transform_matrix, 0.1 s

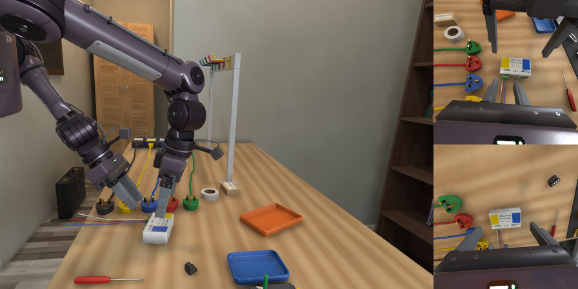R 534 -252 88, -20 6 -98, -27 -96 0, 106. L 462 -203 71, 59 -16 -79, -27 -96 -1, 33. Camera 487 -835 364, 26 94 -23, 96 -26 5
right matrix: 0.941 -0.274 -0.199 0.534 -0.268 -0.962 0.058 -0.252 -0.207 -0.002 -0.978 0.088; gripper: 0.106
left matrix: 0.757 -0.270 0.594 0.462 -0.216 -0.963 -0.163 -0.203 0.616 -0.005 -0.788 0.071; gripper: 0.033

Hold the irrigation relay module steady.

right matrix: 0.941 -0.274 -0.199 0.534 -0.268 -0.962 0.059 -0.251 -0.208 -0.002 -0.978 0.076
left matrix: 0.758 -0.270 0.594 0.462 -0.216 -0.963 -0.162 -0.203 0.616 -0.005 -0.788 0.059
